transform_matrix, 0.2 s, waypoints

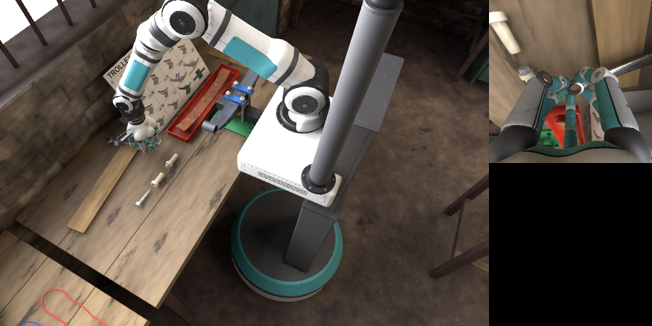R 565 162 904, -6 0 -100, 41 -91 -2, 21, tips 0 -14 145, 23 -9 146, 15 21 146, -8 12 145, -10 -4 144. Base. Camera -76 649 1923, 24 -48 -85, -90 -44 0
matrix: 0.908 0.414 -0.056 0.565 0.415 -0.910 -0.005 0.162 -0.053 -0.019 -0.998 0.904; gripper: 0.021; thumb: 0.000 -0.014 0.145; index: 0.023 -0.009 0.146; middle: 0.015 0.021 0.146; ring: -0.008 0.012 0.145; little: -0.010 -0.004 0.144
base: 0.000 0.000 0.000

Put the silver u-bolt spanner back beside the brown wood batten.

matrix: 0.908 0.415 -0.054 0.566 0.415 -0.910 -0.005 0.162 -0.051 -0.018 -0.999 0.913; gripper: 0.005; thumb: 0.001 -0.003 0.139; index: 0.001 0.002 0.132; middle: 0.001 -0.002 0.130; ring: 0.005 0.000 0.134; little: 0.004 0.001 0.135
